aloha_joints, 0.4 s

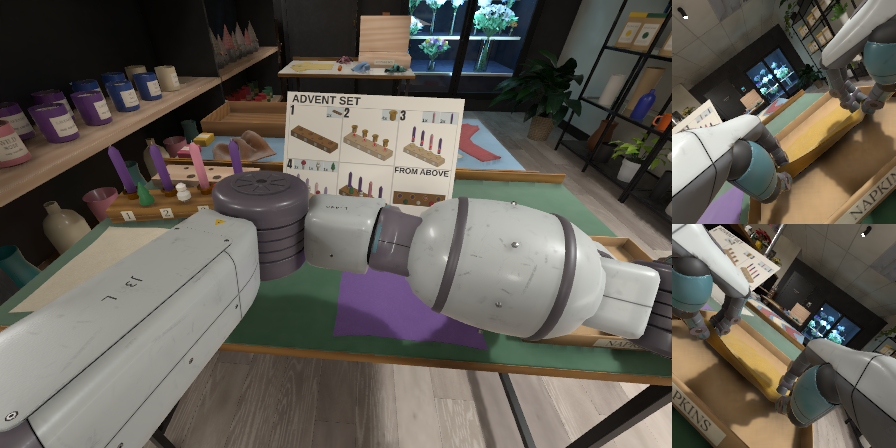R joints 102 102 -81 120 58 -21 29, 639 -538 34, 35 1 -94, 92 18 34, 0, tips 22 51 152, 30 68 154, 6 67 153. L joints 117 -7 -93 100 26 -98 92, 643 -352 32, 33 0 -94, -93 18 -32, 0, tips 22 -51 151, 30 -70 154, 6 -67 153. Torso joints 282. Base. Head 4 37. Camera 264 6 445, 80 6 -60, 7 -100 0
[2.048, -0.117, -1.628, 1.751, 0.447, -1.712, 1.606, 0.00, 0.022, -0.051, 0.151, 0.030, -0.070, 0.154, 0.006, -0.067, 0.153, 1.778, 1.773, -1.410, 2.096, 1.019, -0.363, 0.514, 0.00, 0.022, 0.051, 0.152, 0.030, 0.068, 0.154, 0.006, 0.067, 0.153, 0.282, 0.000, 0.000, 0.000, 0.069, 0.647]

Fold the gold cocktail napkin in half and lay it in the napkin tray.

[2.048, -0.118, -1.626, 1.753, 0.447, -1.715, 1.606, 0.10, 0.022, -0.041, 0.153, 0.030, -0.074, 0.155, 0.006, -0.075, 0.155, 1.777, 1.776, -1.408, 2.098, 1.022, -0.363, 0.512, 0.10, 0.021, 0.042, 0.153, 0.030, 0.074, 0.155, 0.006, 0.074, 0.154, 0.282, 0.000, 0.000, 0.000, 0.070, 0.646]
